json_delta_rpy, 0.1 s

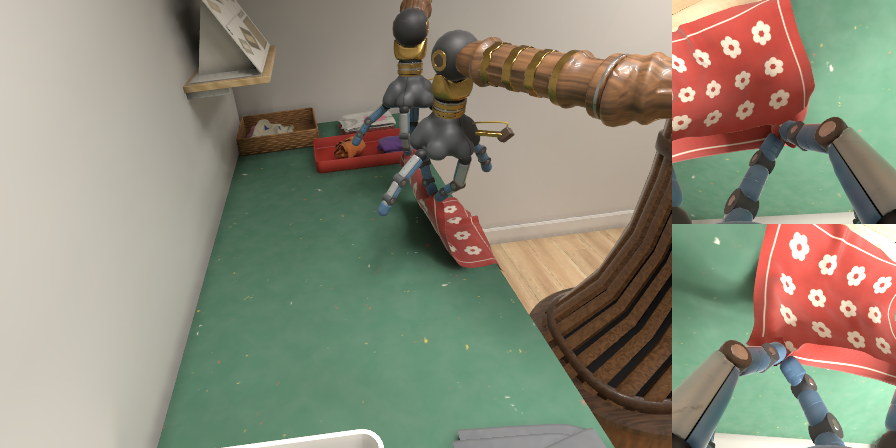R 654 -125 190, 6 13 -99, 41 90 14, 0, tips 0 -11 179, 141 0 160, 0 8 176, -140 0 160. L 644 110 186, 6 -12 -99, -46 88 -14, 0, tips 0 8 177, 139 0 161, 1 -12 179, -140 0 160. Base. Camera 867 926 644, 0 -85 -52, -99 7 -10

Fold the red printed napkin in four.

{"right": {"position": {"x": 4.5, "y": -0.3, "z": -5.2}}, "left": {"position": {"x": 5.5, "y": -0.2, "z": -4.8}}}
